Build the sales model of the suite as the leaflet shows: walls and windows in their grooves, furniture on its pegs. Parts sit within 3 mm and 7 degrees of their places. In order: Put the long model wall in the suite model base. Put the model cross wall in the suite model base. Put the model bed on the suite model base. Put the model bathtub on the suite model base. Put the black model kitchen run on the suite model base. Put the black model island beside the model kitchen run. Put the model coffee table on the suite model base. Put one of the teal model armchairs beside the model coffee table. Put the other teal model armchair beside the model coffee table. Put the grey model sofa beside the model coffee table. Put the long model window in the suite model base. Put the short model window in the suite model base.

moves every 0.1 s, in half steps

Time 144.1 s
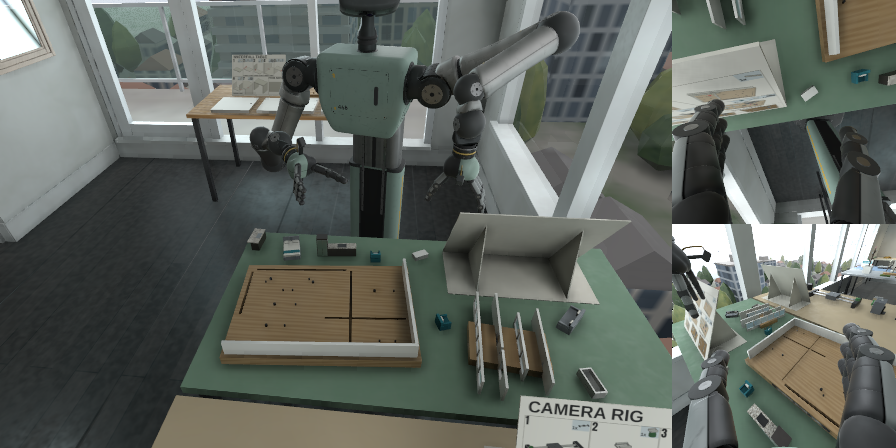C537 R492644491559525423422495438126t500425645i523574647m500574647r477574647e438675600 L586652483499600500407500538126t500576645i523426647m500426647r477426647e644551519

R500498502 L500498502
R500494504 L500494502
R498484504e500484500 L500484504e498484498
R498470502e502468502 L498468504e498468496
R498456502e500458500 L498454504e498456498
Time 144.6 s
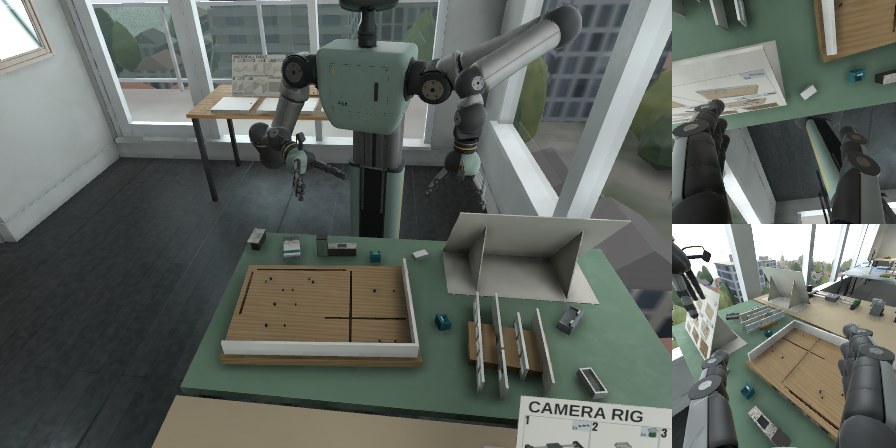C537 R492639491559525423422495438126t500425645i523574647m500574647r477574647e438672600 L585647483499600500407500538126t500576645i523426647m500426647r477426647e644548519

R500448504e494456492 L500448504e498454502
R500448504e494456492 L500448502e498454502
R500454504e496458496 L498454502e498456500
R498456502e500458498 L498456502e498458498
R498458502e500458498 L500458502e498458498
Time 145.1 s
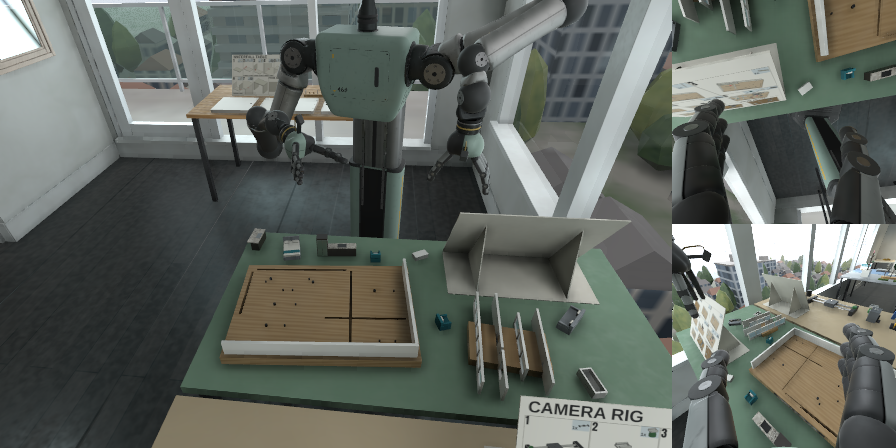C537 R492626491559525423422495438126t500425645i523574647m500574647r477574647e437660599 L585634483499600500407500538126t500576645i523426647m500426647r477426647e644536520

R500460502e502460500 L500460502e498458498
R500458504e500460500 L500458504e498458498
R498458504e502460500 L500458504e498458498
R498460504e502460502 L498460504e498460496
R500468502e508462508 L498468504e498462492
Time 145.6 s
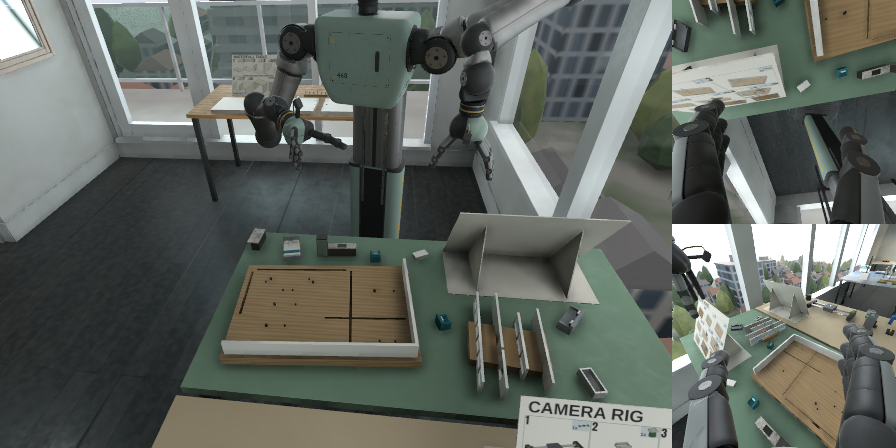C537 R492615491559525423422495438126t500425645i523574647m500574647r477574647e437648599 L585623483499600500407500538126t500576645i523426647m500426647r477426647e644524520

R500482502e508476508 L500482502e498476492
hold
hold
hold
L498496504
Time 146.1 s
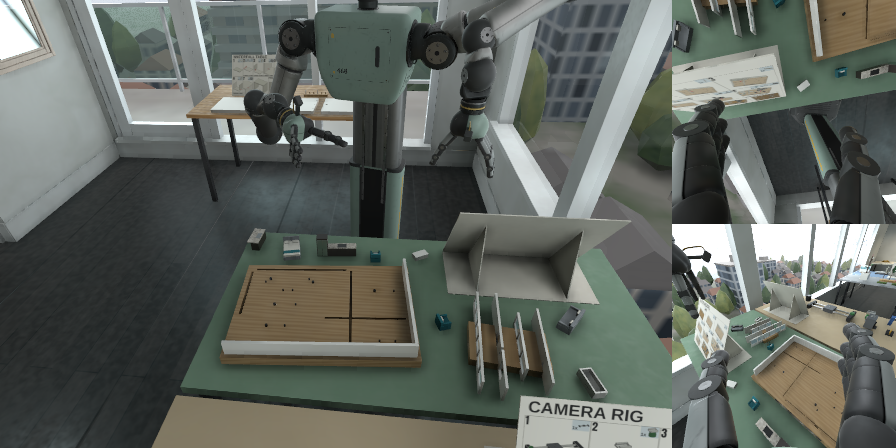C537 R493614491559525423422495438126t500425645i523574647m500574647r477574647e438645600 L586622482499600500407499538126t500576645i523426647m500426647r477426647e644521519

hold
E491499
E468496
E440493
E420491
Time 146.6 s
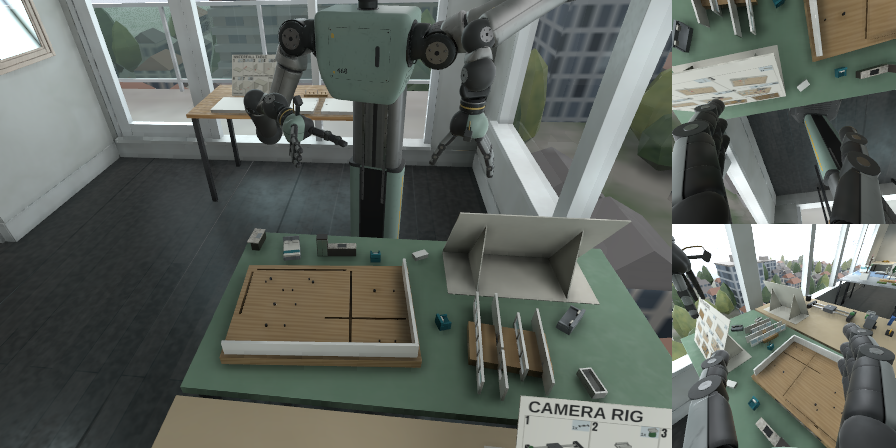C537 R493614491559525423422495438126t500425645i523574647m500574647r477574647e438645600 L586622483499600500407500538126t500576645i523426647m500426647r477426647e644521519

E421491
E443494
hold
hold
hold
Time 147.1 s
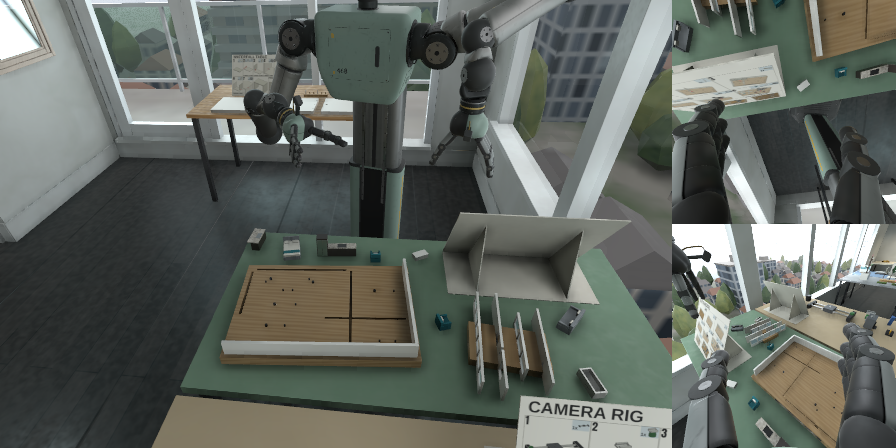C537 R493614491559525423422495438126t500425645i523574647m500574647r477574647e438645600 L585622483499600500407500538126t500576645i523426647m500426647r477426647e644521519

hold
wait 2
R484508504502502499500 L496486500499494503500
R465516505504504499500 L490474497498488505500
R447520508508508499500 L486472497497482510500
R432522512510510498500 L483476494496476512500
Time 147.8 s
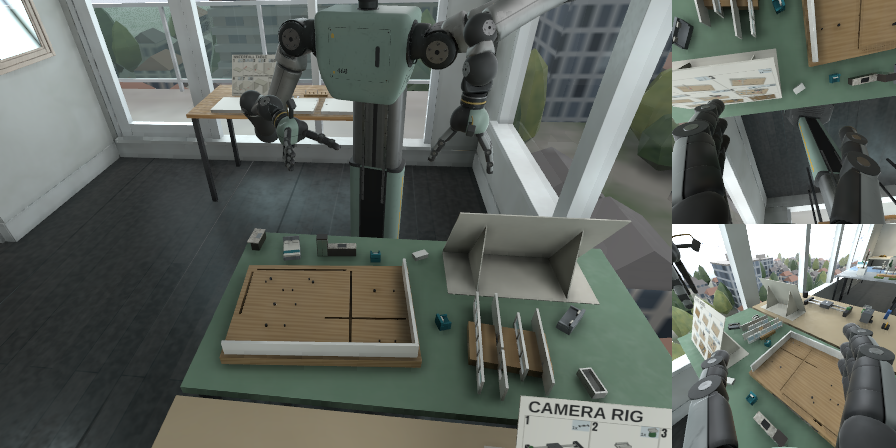C537 R486617492557527422420498441126t500425645i523574647m500574647r477574647e435644604 L584618482495600498405496530126t500576645i523426647m500426647r477426647e646522521

R416512516512512497500 L479482491497472514500
R405502521513514499500 L478484487498468516500
R402498529513514499500 L478486487500466515500
R404498534513512499500e455468538 L478488489500468515500
R406496540513512499500e460468540 L478488489500468517500
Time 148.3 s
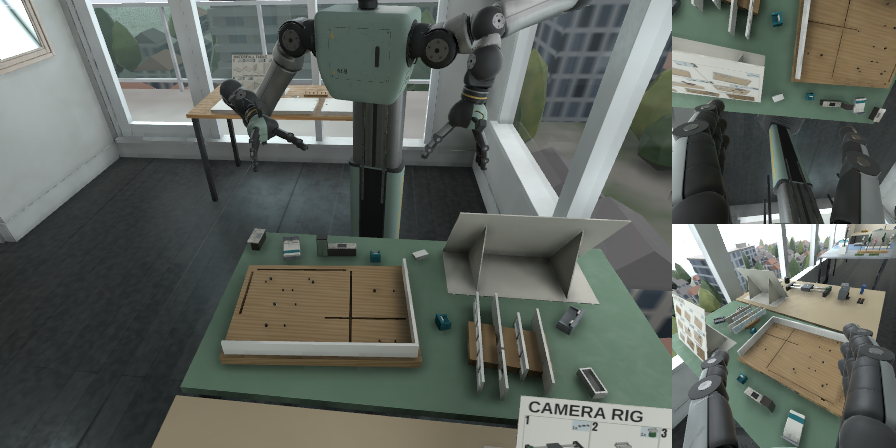C537 R460619498548536420413505451126t500425645i523574647m500574647r477574647e423637614 L578614478482598494402482501126t500576645i523426647m500426647r477426647e651528524

R408498544513512499500e463464547 L478490489500468517500
R411498546511512500500e455446565 L478492489502468516500
R412496548509512501500e460446568 L478494489503468518500
R413496552510512503500e479460556 L478494489503468518500
R415498556510512503500e485458560 L480494489505468517500
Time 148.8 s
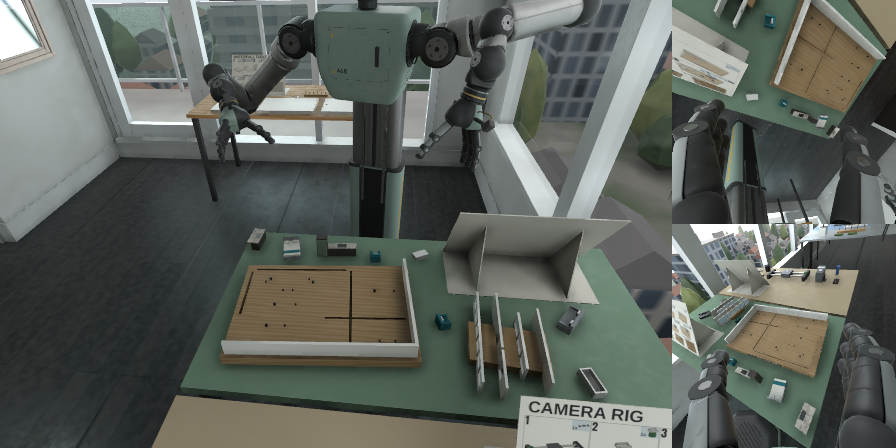C537 R437619509539544419408510461126t500425645i523574647m500574647r477574647e414625631 L572612474469595489409468474126t500576645i523426647m500426647r477426647e655537524

R417498557509510501500e487454564 L480494489505470517500
R418498559507510501500e493460557 L480496489506470519500
R419498562508510503500e497458557 L480496489507470519500
R421498562508510503500e498450559 L482496488507470519500
R421498562506510504500e502454553 L480498489507470519500
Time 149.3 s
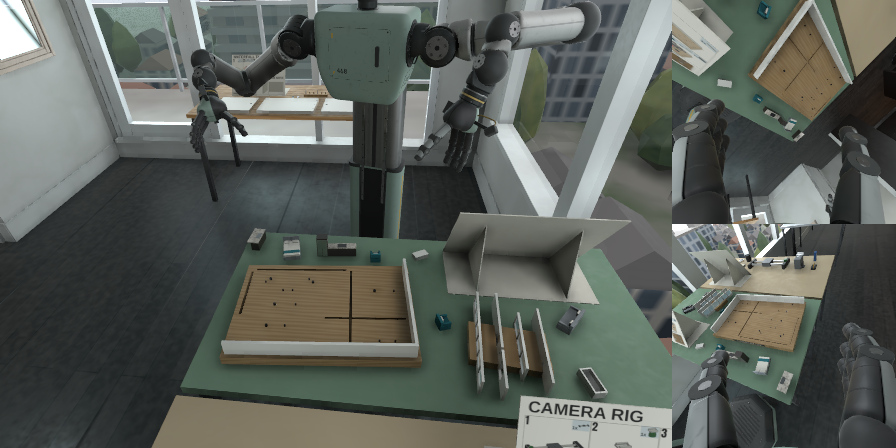C537 R414619525530551419405511471126t500425645i523574647m500574647r477574647e413613648 L566611470457589485427456447126t500576645i523426647m500426647r477426647e658548524

R423498565505510502500e507458549 L480498489509470518500
R423498565506508504500e507460545 L480498489510470520500
R423498565504508505500e507458540 L480498489510472520500
R425498567504508505500e509462538 L481500490512472519500e501570491
R426498568504508505500e509472529 L483500490512472519500e497570493
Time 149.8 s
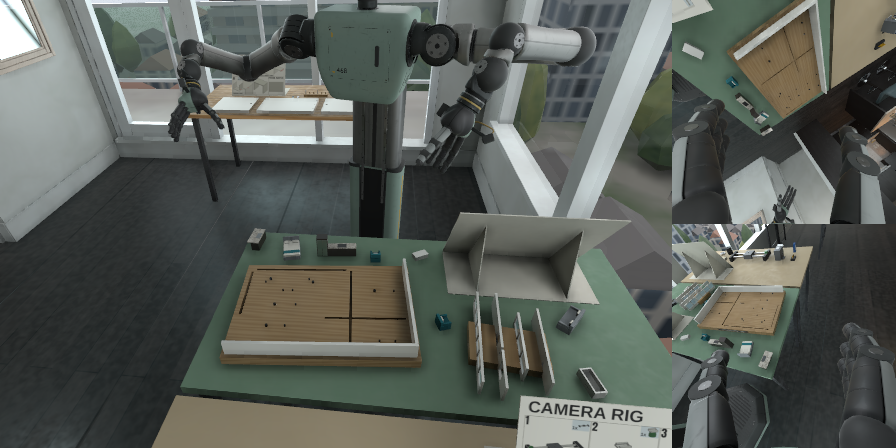C537 R390619545521556420402509481126t500425645i523574647m500574647r477574647e415602660 L559610466446581479457452424126t500576645i523426647m500426647r477426647e659563522

R425498567503508507500e507482519 L483500490513474521500e496562495
R427498564501506508500e503484514 L483500490514474520500e496552500
R435498558500504506500 L483500490514474520500e496548501
R444498548499502507500 L483498490514474520500e493544499
R460500535499502507500 L483500490514474520500e494540502
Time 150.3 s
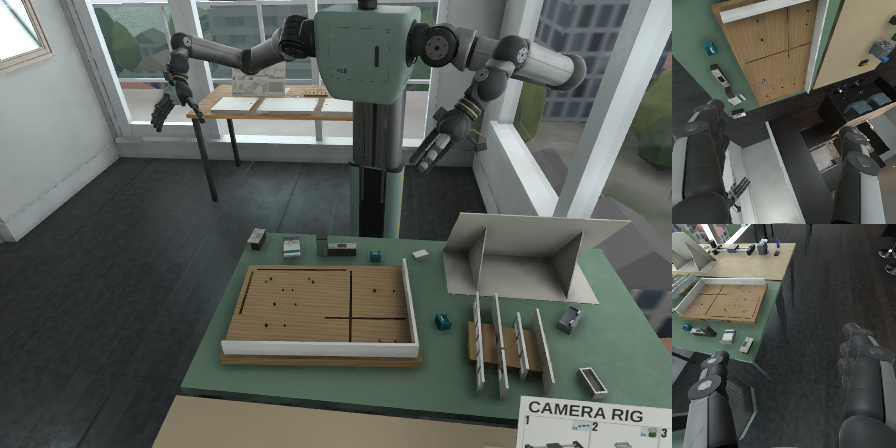C537 R373619560514557419401503485126t500425645i523574647m500574647r477574647e416597664 L555610463437574476484457411126t500576645i523426647m500426647r477426647e658578521

R475500523 L483500490515474522500e493540503
R487498512 L483500490517476521500e493540503
L485500489517476521500
R503498501 L485500489517476521500
L484500491517478521500
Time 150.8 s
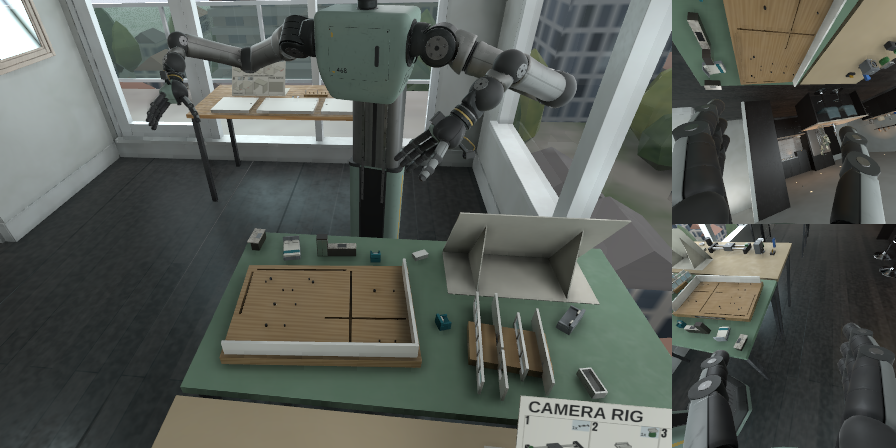C537 R367619564512557419401501486126t500425645i523574647m500574647r477574647e416596664 L549610459429563471516474405126t500576645i523426647m500426647r477426647e656589522

L484500493519480520500
L484502493519478520500
L486502493516480519500
L489502494516484517500
L491500495512490513500
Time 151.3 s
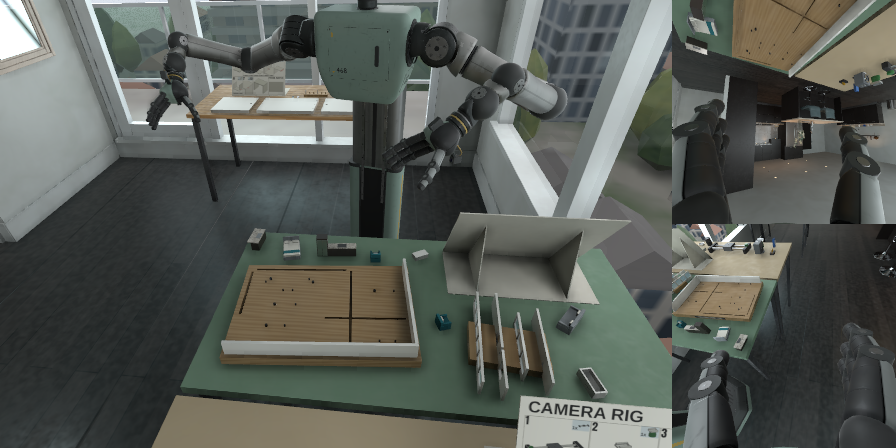C537 R368619564512557419401501486126t500425645i523574647m500574647r477574647e416596664 L544611456423555467536495407126t500576645i523426647m500426647r477426647e653598523

R503498501499500503500 L495500498506494509500
L500500500501496504500
R503498503500500500500
L503498503500500500500
hold
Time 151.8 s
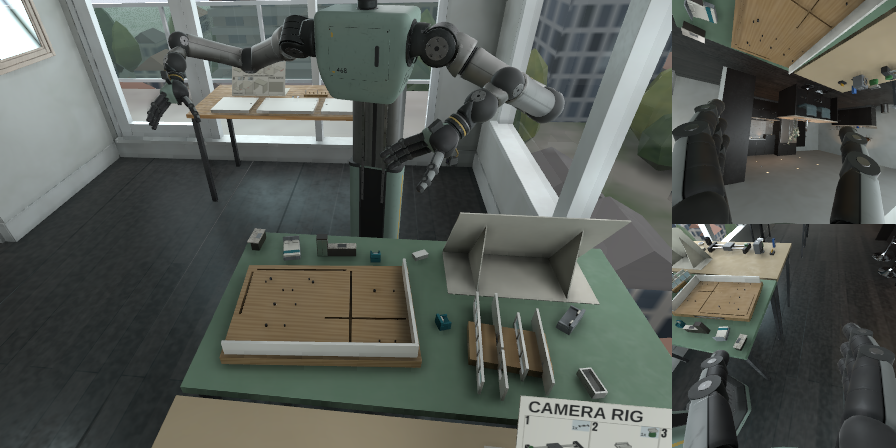C537 R368619564512557419401500486126t500425645i523574647m500574647r477574647e416596664 L543611456422553467539500408126t500576645i523426647m500426647r477426647e652600524

hold
hold
hold
R503496503 L503496503
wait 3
L508500499502498495500t500498500i500502500m500502500r500502500
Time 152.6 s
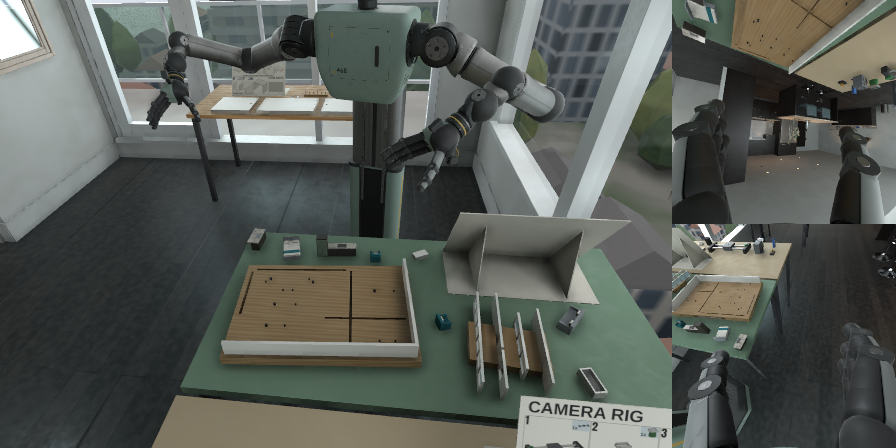C537 R368619564512557419401500486126t500425645i523574647m500574647r477574647e416596664 L543610456422553467539499408126t500576645i523426647m500426647r477426647e652599524

L513502495506496489500t500495500i500505500m500505500r500505500
L520504490509492484500t500492500i500508500m500508500r500508500
L525506486511490478500t500490500i500510500m500510500r500510500
L530508484514488475500t500490500i500511500m500511500r500511500e488458455
L536508481517486472500t500491500i500511500m500511500r500511500
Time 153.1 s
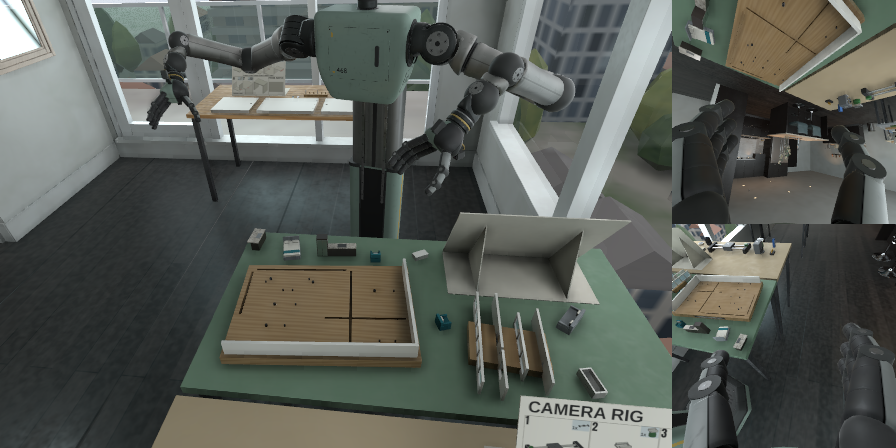C537 R368619564512557419401500486126t500425645i523574647m500574647r477574647e416597664 L549613452435568466546500411109t500565645i523438647m500438647r477438647e652588516

L537510481517486472500t500493500i500511500m500511500r500511500e467480444
L537512479517486474500t500494500i500511500m500511500r500511500e469474450
L536512481516486476500t500494500i500511500m500511500r500511500e477456458
L532510483513486480500t500493500i500511500m500511500r500511500e488446470
L533512485512488482500t500492499i500511500m500511500r500511500e491444478
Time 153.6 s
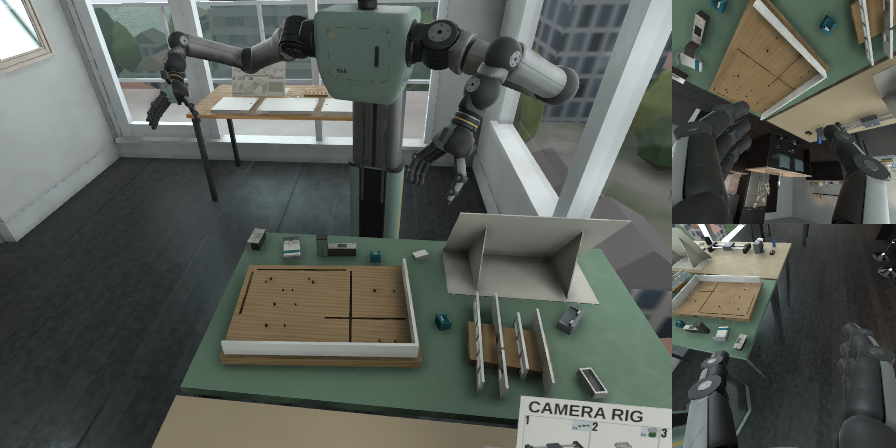C537 R368619564512557419401500486126t500425645i523574647m500574647r477574647e416597664 L558616446457586471558501419084t500556646i523454647m500454647r477454647e646578504

L534514482515488483500t500491499i500512500m500512500r500512500e489442478
L537518479515486483500t500490500i500512500m500512500r500512500e487444479
L543522474515482483500t500490500i500512500m500512500r500512500e486450480
Re498494501 L553530470517478483500t500490500i500512500m500512500r500512500e481456480
Re498498501 L564540466519476484500t500490500i500512500m500512500r500512500e478460478
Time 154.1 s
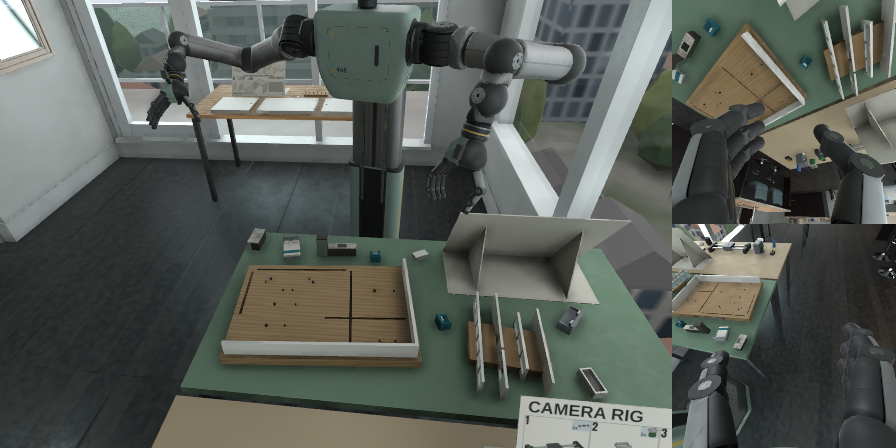C537 R368619564512557419401500486126t500425645i523574647m500574647r477574647e416596664 L568622440473594479569503427057t500544645i523470647m500470647r477470647e643564499

L571546461518474486500t500490500i500506500m500506500r500506500e483472483
L574554459513472490500t500489500i500506500m500506500r500506500e485476489
L575562461509470494500t500488500e494486496
L573564462502472499500t500487500e503498503
L568570466496474501500t500498499i500502499m500502499r500502499e509512507
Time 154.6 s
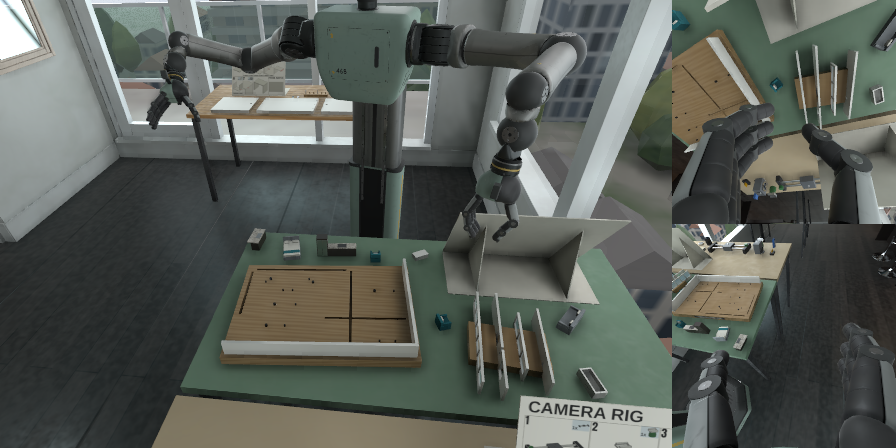C537 R368619564512557419401500486126t500425645i523574647m500574647r477574647e416596665 L586636429486598487585505448032t500530645i523480647m500480647r477480647e640559497

L565576470493474503500t500491497i500506498m500506498r500506498
L559582474489476504500t500497500i500500499m500500499r500500499
L553588477487480505500t500496500i500499500m500499500r500499500
L544590480485484506500t500499501i500498501
L537594485487486505500t500493498i500503500m500503500r500503500
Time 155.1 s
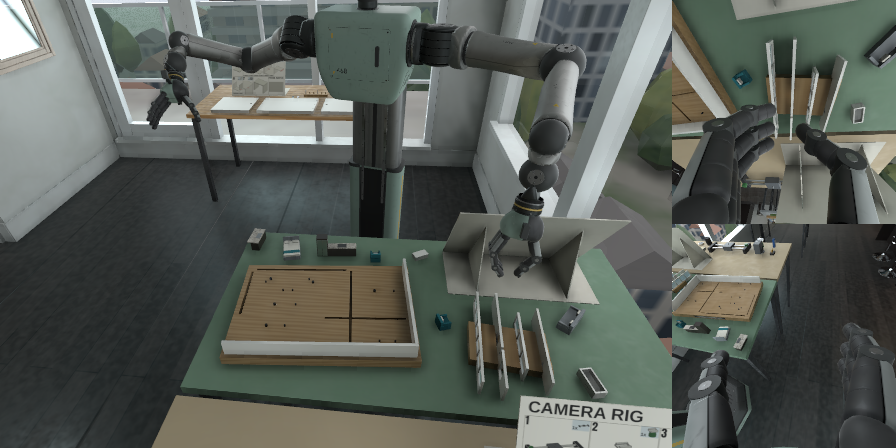C537 R368619564512557419401500486126t500425645i523574647m500574647r477574647e416596665 L603661419485596475595506469023t500523645i523482646m500482646r477482646e644567500

L527596491489490504500t500486495i500508498m500508498r500508498
L516586496490494502500t500499501i500499501m500499501r500499501
L509570501494496500500t500503502i500496501
L503554503i500495501
L499534503
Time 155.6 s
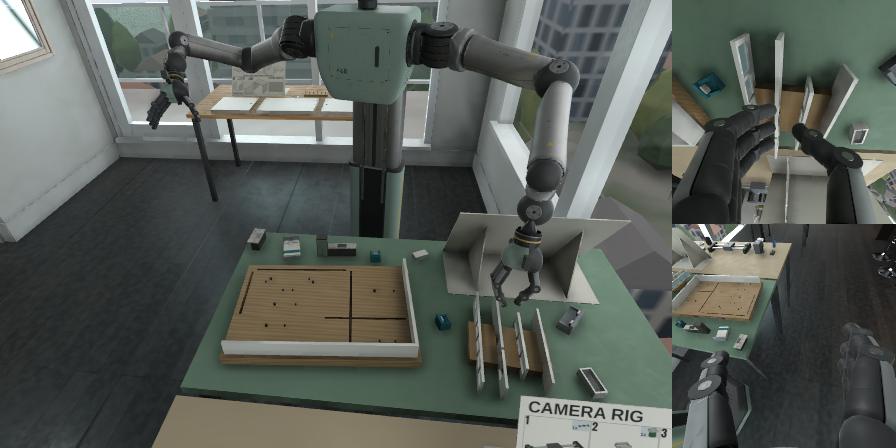C537 R368619564512557419401500486126t500425645i523574647m500574647r477574647e416596664 L607683417485594469596507474020t500519645i523482647m500482647r477482647e642575499

L500522504m500499500r500499500
L501514504
L501510502
L500506500
L501504502
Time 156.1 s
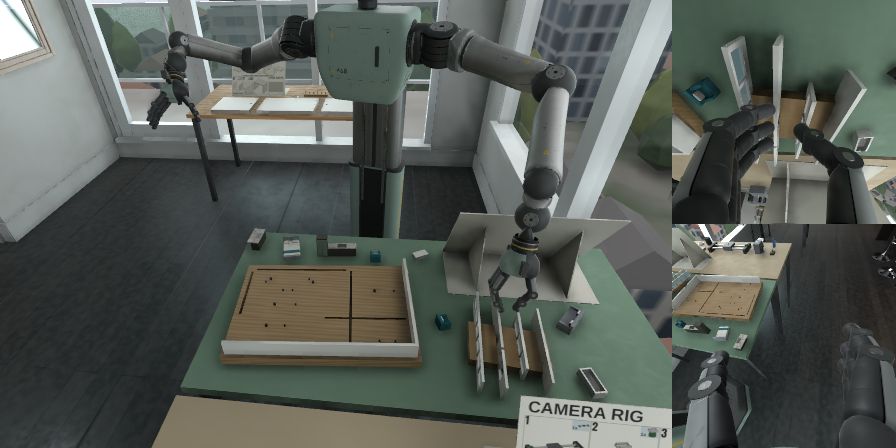C537 R368619564512557419401500486126t500425645i523574647m500574647r477574647e416596665 L607687417485594469596507474022t500520645i523481646m500481647r477481647e640577498

hold
hold
hold
hold
L490498497t500499500m500501500r500501500
L479502491500502500500
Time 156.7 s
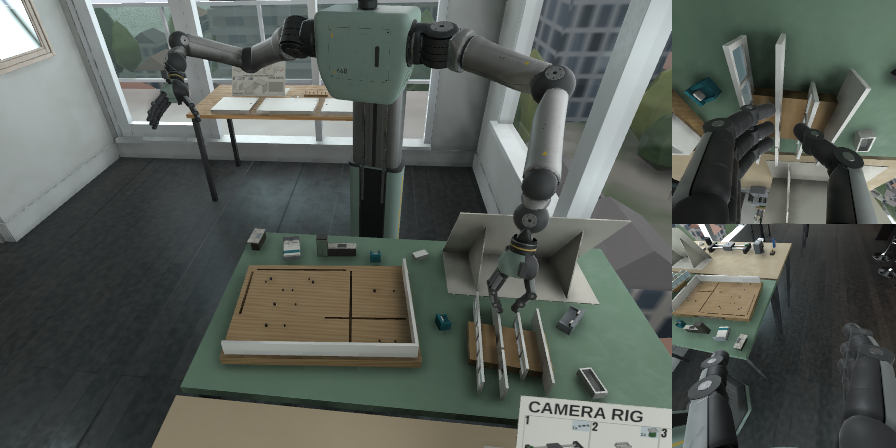C537 R368619564512557419401500486126t500425645i523574647m500574647r477574647e416596665 L606688416485594469596507474022t500520645i523481646m500481647r477481647e640577497

L476518488t500494498i500503499m500503499r500503499
L479534491500502500500t500499500i500501500m500502500r500502500
L488542496t500498499
L498540501t500492497i500503499m500504499r500504499
L503528503t500500501i500502500m500501500r500501500e486512493
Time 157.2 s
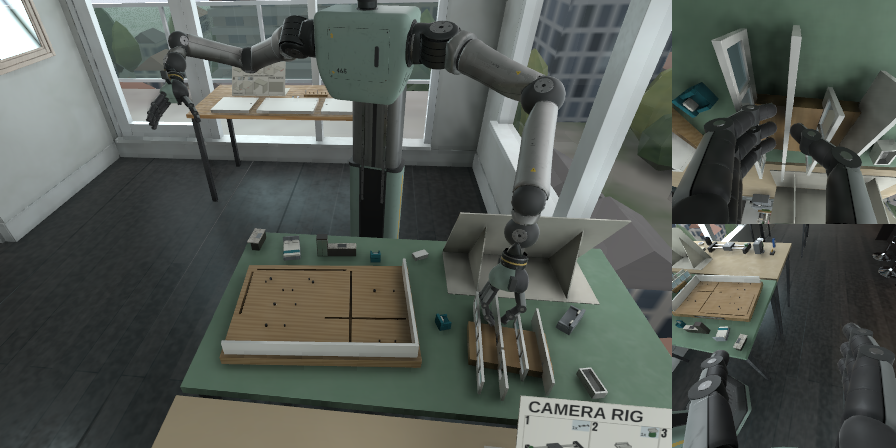C537 R368619564512557419401500486126t500425645i523574647m500574647r477574647e416596664 L602697414484594469596507473015t500516644i523483646m500484646r477484646e634583493

L503516501t500497499m500502499r500502499e489506494
L502506499t500504502i500500501m500499501r500499501e492504497
Le494502496
Lt500503501
hold
hold
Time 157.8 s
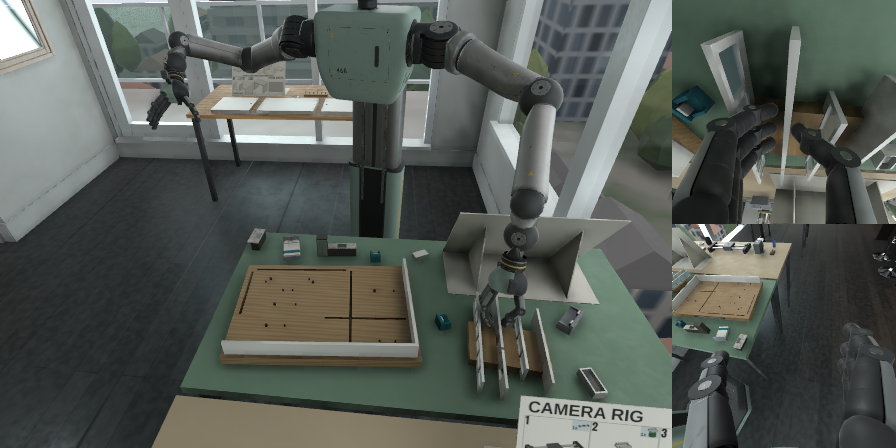C537 R368619564512557419401500486126t500425645i523574647m500574647r477574647e417596665 L602699414484594469596507473016t500518645i523484647m500484647r477484647e632583492

hold
Lt500497500i500504500m500505500r500505500
Lt500495500i500505500m500506500r500506500
Li500505500m500506500r500506500
Lt500495500i500505500m500506499r500506499
Lt500495500i500505500m500506499r500506499
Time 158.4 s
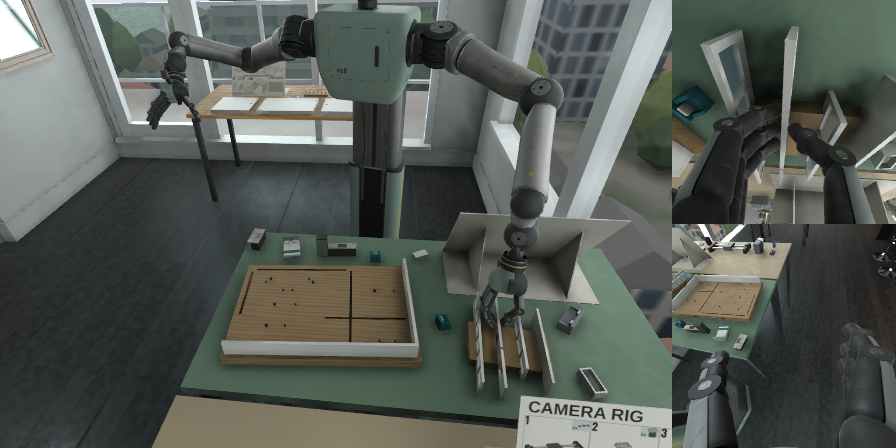C537 R368619564512557419401500486126t500425645i523574647m500574647r477574647e417596665 L602699414484594469596507473005t500513645i523489647m500490647r477490647e632583492

Lt500495500i500505500m500506500r500506500
Lt500501500i500505500m500501500r500501500
Lt500489494i500505497m500505497r500505497
L501500502t500478488i500510495m500511494r500510494
Lt500470481i500513492m500515492r500515492
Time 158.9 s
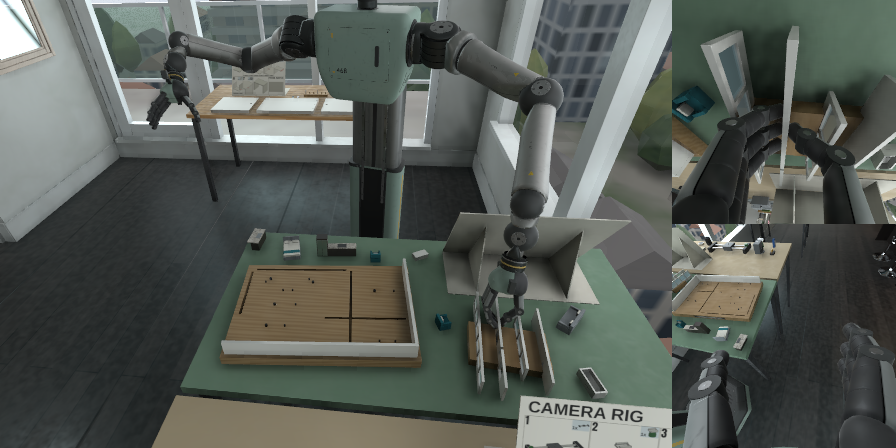C537 R368619564512557419401500486126t500425645i523574647m500574647r477574647e417596665 L602699414484594469596507473000t500511644i523493646m500493646r477493646e632583492

Lt500472483
Li500514493
Lt500473484
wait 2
L501482502
L499462503
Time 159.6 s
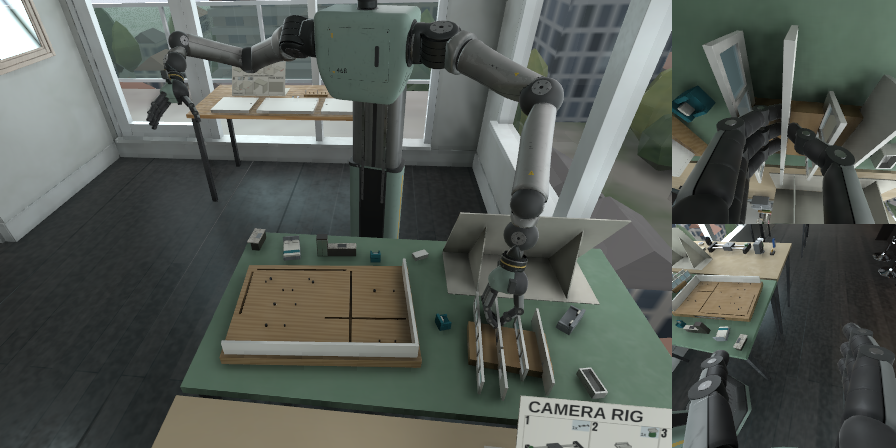C537 R368619564512557419401500486126t500425645i523574647m500574647r477574647e417596665 L602699414484594469596507473000t500511644i523493646m500493646r477493646e633583493

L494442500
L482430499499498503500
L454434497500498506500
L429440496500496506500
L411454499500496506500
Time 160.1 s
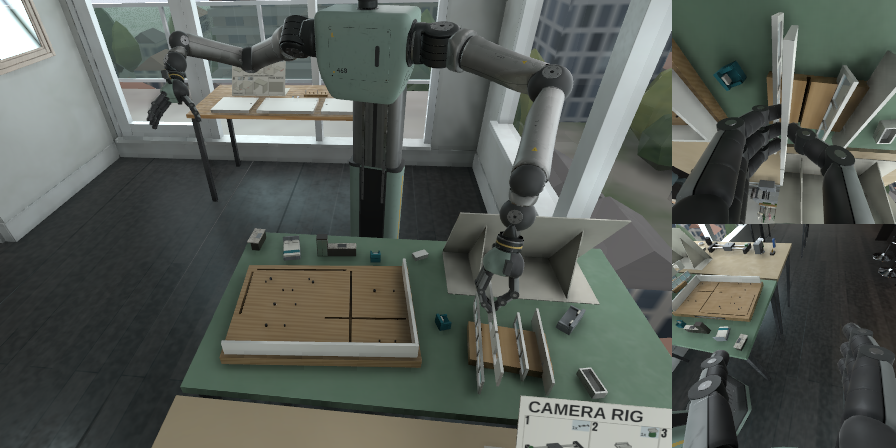C537 R368619564512557419401500486126t500425645i523574647m500574647r477574647e417596665 L593681414482593469596510475000t500510644i523493646m500493646r477493646e636576494

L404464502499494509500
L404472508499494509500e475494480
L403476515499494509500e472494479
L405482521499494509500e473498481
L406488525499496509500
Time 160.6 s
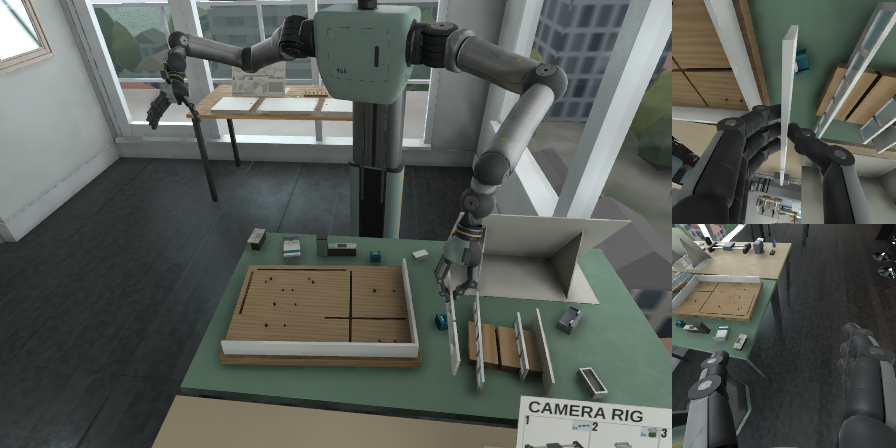C537 R368619564512557419401500486126t500425645i523574647m500574647r477574647e417596665 L566674417477592467596517480000t500510644i523493646m500493646r477493646e630575489

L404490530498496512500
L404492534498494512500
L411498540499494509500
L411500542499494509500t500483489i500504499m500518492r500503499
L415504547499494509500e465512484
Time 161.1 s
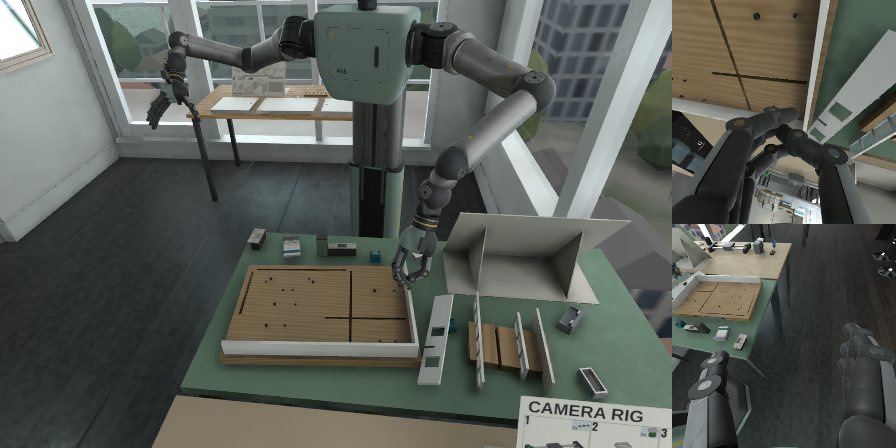C537 R368619564512557419401500486126t500425645i523574647m500574647r477574647e416596665 L540673426470589465595526485000t500499639i523506640m500490647r477507639e622578485

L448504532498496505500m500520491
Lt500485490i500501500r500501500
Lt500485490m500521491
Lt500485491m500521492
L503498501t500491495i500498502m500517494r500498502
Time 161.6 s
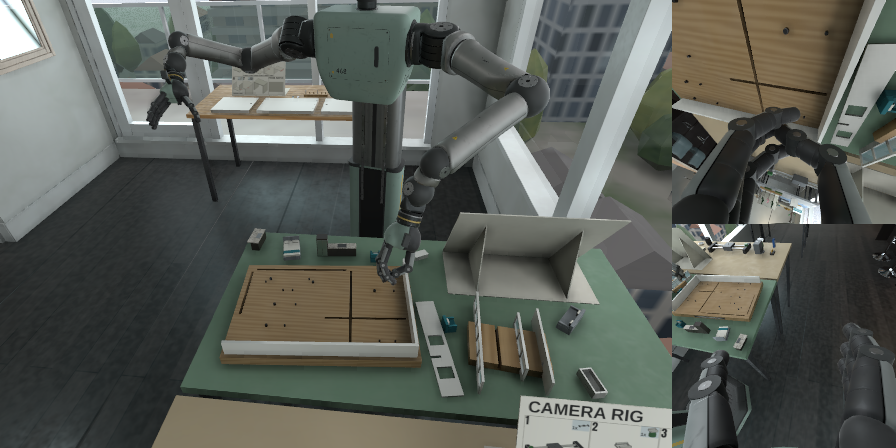C537 R368619564512557419401500486126t500425645i523574647m500574647r477574647e416596665 L533673430469588464595528486000t500498639i523508640m500489648r477508640e619579484

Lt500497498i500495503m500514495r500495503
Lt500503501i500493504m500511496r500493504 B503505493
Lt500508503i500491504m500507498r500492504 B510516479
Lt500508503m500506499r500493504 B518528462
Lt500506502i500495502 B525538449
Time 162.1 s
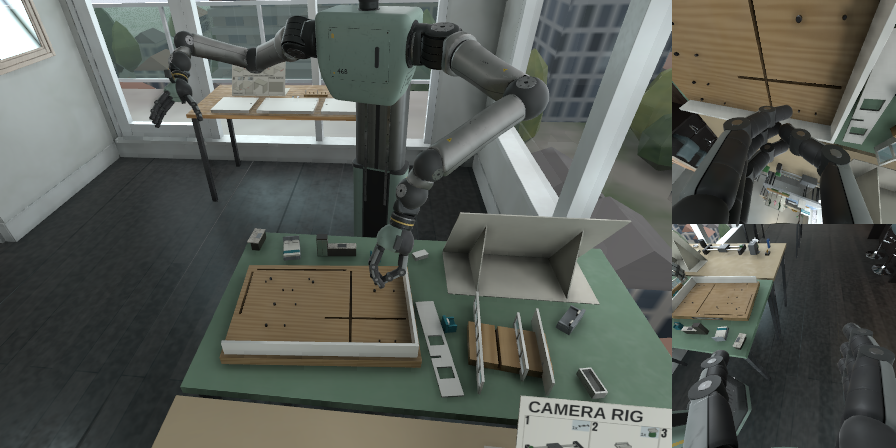C537 R368619569508557418400501490126t500425645i523574647m500574647r477574647e425596665 L527672427468588465594527482000t500503641i523500644m500491648r477501644e616579472

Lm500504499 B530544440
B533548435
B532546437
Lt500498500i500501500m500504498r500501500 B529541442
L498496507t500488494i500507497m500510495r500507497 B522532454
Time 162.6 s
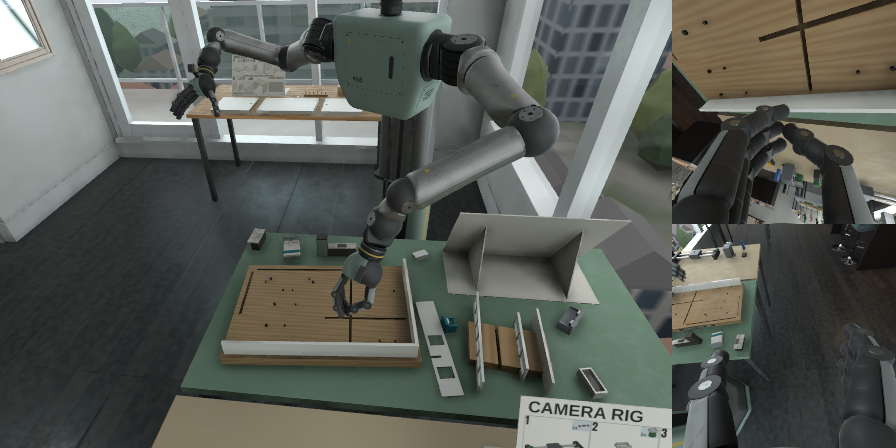C537 R382618579489558419401500513126t500425645i523574647m500574647r477574647e458596663 L504674405460588474588528461000t500507642i523497646m500493648r477497646e599579431

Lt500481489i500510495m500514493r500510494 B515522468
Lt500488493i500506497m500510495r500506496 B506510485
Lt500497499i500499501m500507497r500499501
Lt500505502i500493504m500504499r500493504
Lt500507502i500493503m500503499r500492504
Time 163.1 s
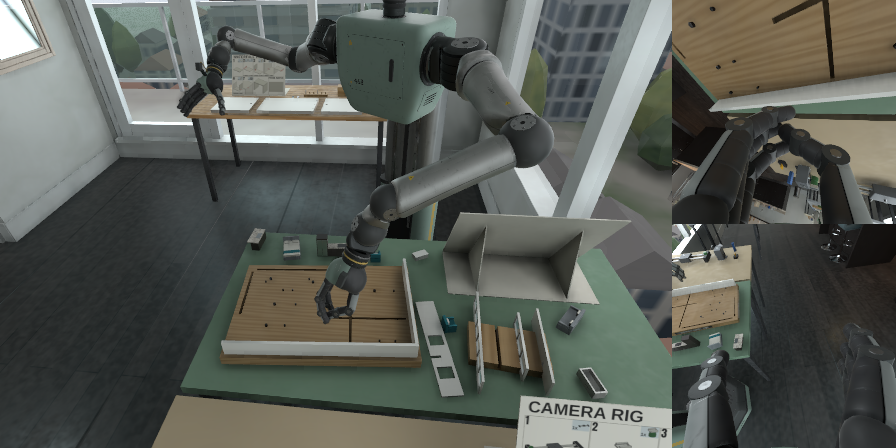C537 R386619585483557420402500521126t500425645i523574647m500574647r477574647e466597662 L494673402458588477584528454000t500503641i523501644m500491648r477502644e594579422

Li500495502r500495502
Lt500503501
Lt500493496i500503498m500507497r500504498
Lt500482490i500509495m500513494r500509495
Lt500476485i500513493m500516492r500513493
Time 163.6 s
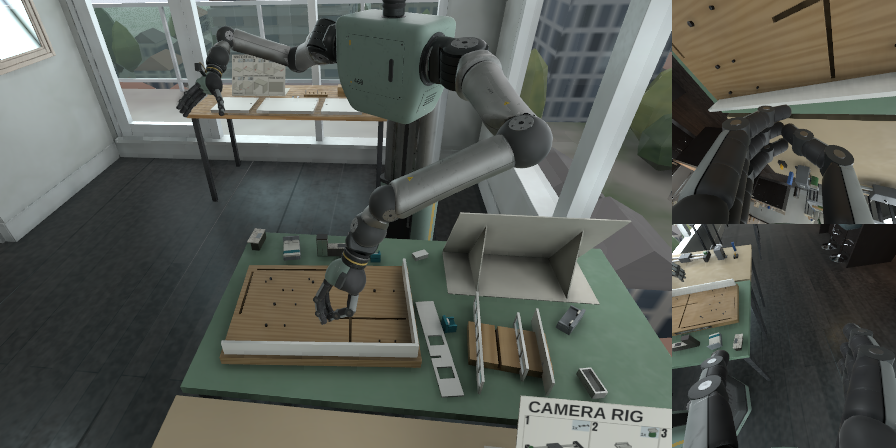C537 R386619584483557420402500521126t500425645i523574647m500574647r477574647e466596662 L494674401459588477585528454000t500505640i523500644m500493647r477501644e593579422

Lt500484490i500507496m500513493r500507496
L504498502t500493496i500500501m500511496r500500501
L517500501500498497500t500501500i500494504m500508497r500493504
L534500502502494493500t500507503i500491505m500505499r500491505
L554498506505490490500t500510504i500491504m500503500r500491504
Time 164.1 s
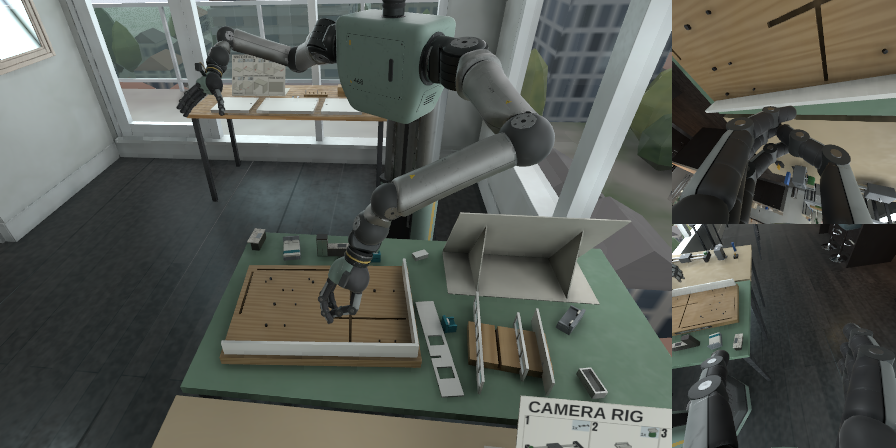C537 R385619585483557420402500521126t500425645i523574647m500574647r477574647e466596662 L498673402461589476586526456000t500502639i523502644m500491648r477503643e595579422

L572496508506488486500
L584498510507486483500t500505502m500502499
L593500510508482482500t500494497i500503499m500506497r500503499
L599504511511480479500t500482490i500510495m500512494r500510495
L601506511512480481500t500476485i500513493m500515492r500513493e529486506
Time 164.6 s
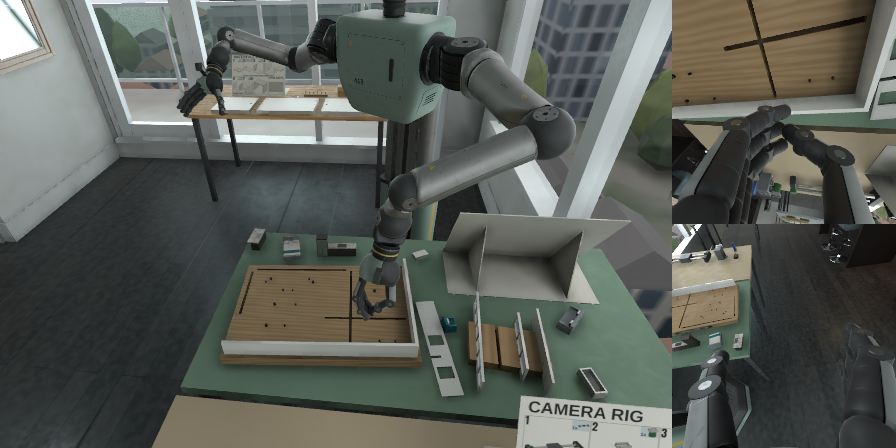C537 R386619585483557420402500521126t500425645i523574647m500574647r477574647e466596662 L518674404477595478594516469000t500507641i523498645m500494647r477499645e605576423

L599508511512482481500t500484490i500508496m500512494r500508496
L600510509512480481500t500493496i500499501m500510496r500499501
L596514511514480482500t500502500i500493503m500508497r500493503
L596518511515480484500t500508504i500491505m500504499r500491505
L597526509515480484500t500510504i500491504m500502500r500491504
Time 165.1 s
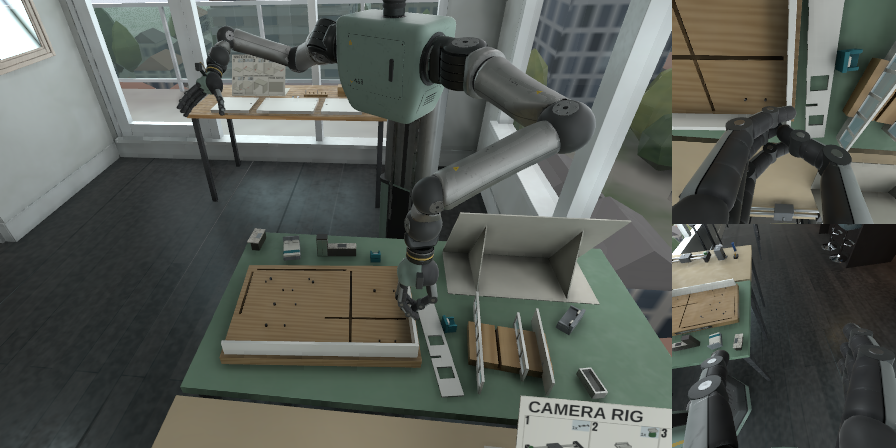C537 R386619585483557420402500521126t500425645i523574647m500574647r477574647e466596662 L545677406497599487599502488000t500501638i523503643m500491648r477504643e614574426

L592532509514480485500
L580540508512482486500t500505502i500497501r500497501
L570550506511484488500t500493497i500503498m500507497r500503498
L545552505507490493500t500481490i500510495m500513493r500510495
L524546503503496497500t500509503i500499501m500501500r500498501e490514498
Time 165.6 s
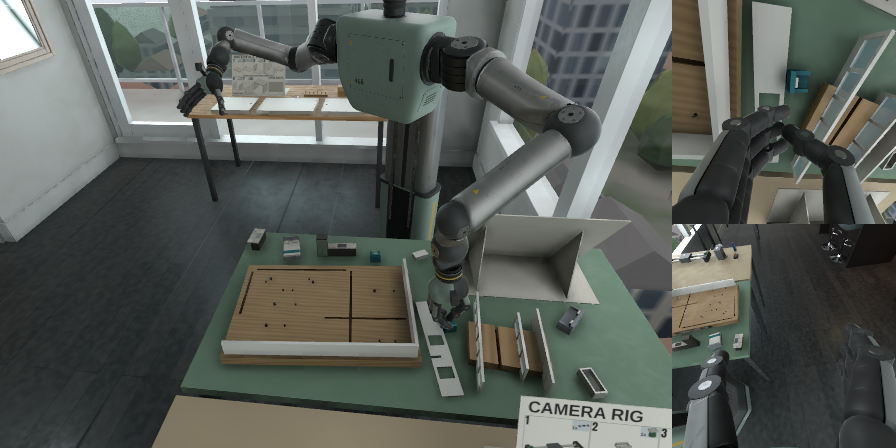C537 R386619584483557420402500521126t500425645i523574647m500574647r477574647e466596662 L567690408510599500599490505000t500505640i523500644m500494647r477501644e618578428

L510534502t500509504m500499501e485508495
L504524502t500508504
L501516501t500504502m500501500
L501512501t500501501m500501499
L501508501t500499500m500502499
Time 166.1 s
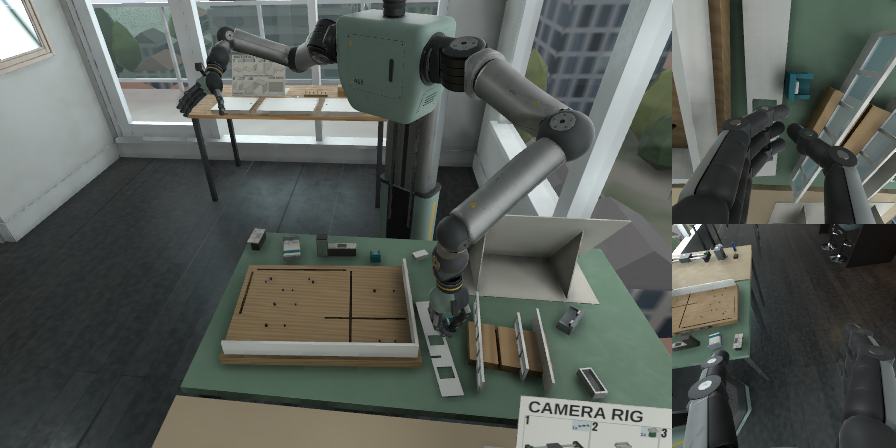C537 R386619585483557420402500521126t500425645i523574647m500574647r477574647e466596662 L568697409511599501599489506002t500513644i523497646m500493648r477497646e616580427

L503504500t500499500
Lt500498500
hold
Lt500498500
Lt500497501m500501499
hold
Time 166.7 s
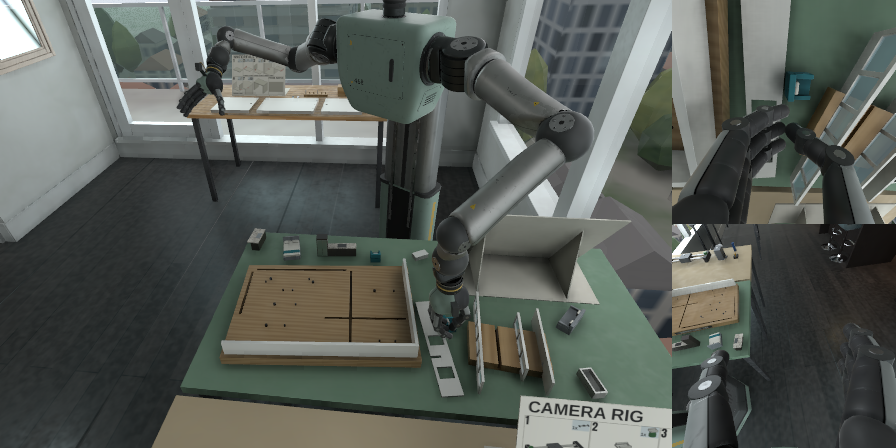C537 R386619585483557420402500521126t500425645i523574647m500574647r477574647e466596662 L568698409511599501599489505000t500510644i523497646m500494647r477496646e615580427

Lt500497501
L499500499499500501500t500498499i500501500m500503499r500501500
L487508485486502502500t500487493i500506497m500509496r500507497
L476516473471506504500t500490495i500505498m500508497r500505498
L481520482464506502500t500498499i500501500m500504499r500501500
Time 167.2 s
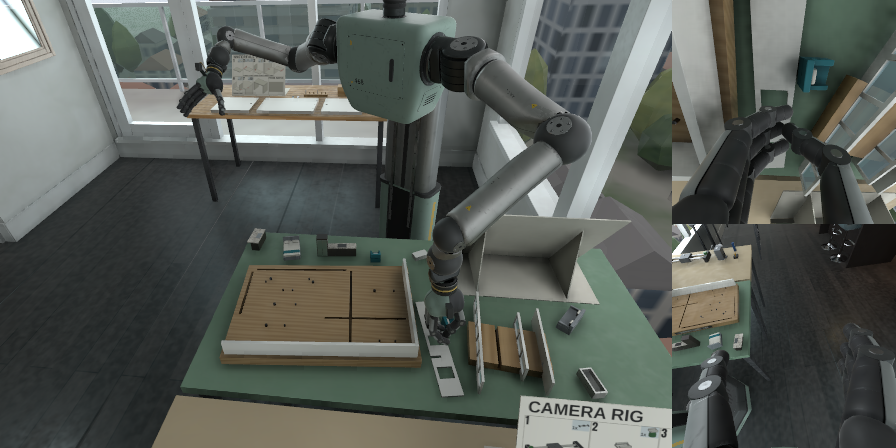C537 R386619584483557420402500521126t500425645i523574647m500574647r477574647e466596662 L565699405509599490600492505000t500506643i523500645m500494647r477501645e615581427

L494518500463504501500i500497501r500497501
L500516508466504501500i500497501
L502516509472504499500t500499500
L503516506483502499500t500499499m500504498
L503516503
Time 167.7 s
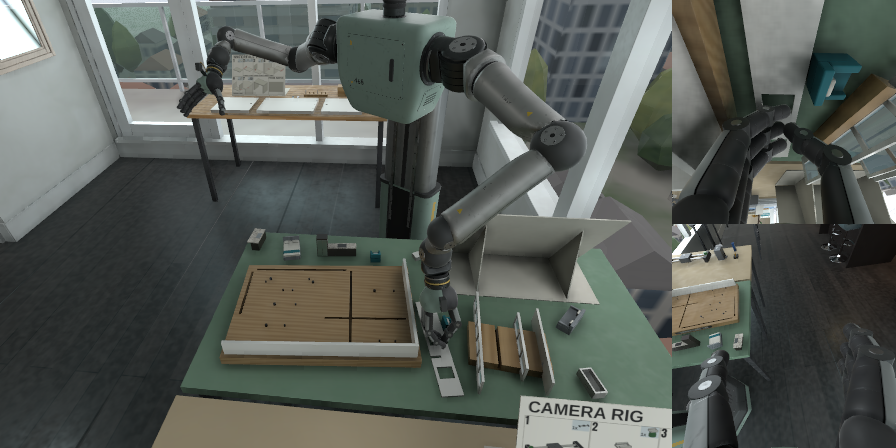C537 R386619585483557420402500521126t500425645i523574647m500574647r477574647e466596662 L564705405508593463600493504000t500508644i523498646m500494647r477498646e614586428

L503512500
L503508500m500503499
L503504500
hold
L507500502
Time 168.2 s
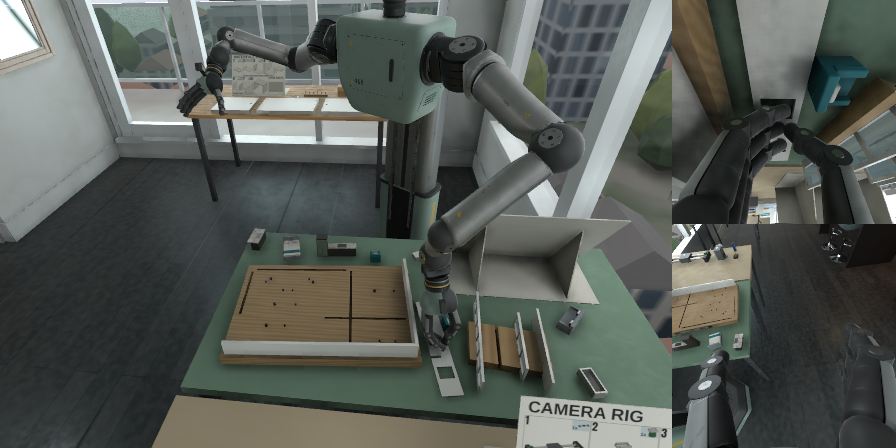C537 R386619585483557420402500521126t500425645i523574647m500574647r477574647e466596662 L564706405508593463600493504000t500509644i523498646m500494647r477498646e614587428

L510500502
L513500502
L514498501
L514498501
L513500502
